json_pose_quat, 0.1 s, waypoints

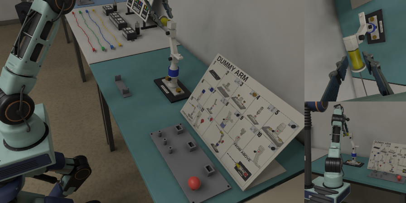R 680 227 333, 47 -10 -88, -88 -7 -47, 46. Base. Camera 203 -707 716, 32 70 -64, 91 -41 0
{"arm": {"position": [0.680, 0.227, 0.333], "rotation": [0.131, -0.700, 0.669, -0.212], "gripper": 0.046}, "base": [0.000, 0.000, 0.000]}

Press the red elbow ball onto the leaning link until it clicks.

{"arm": {"position": [0.675, 0.230, 0.355], "rotation": [0.135, -0.699, 0.671, -0.208]}, "base": [0.000, 0.000, 0.001]}
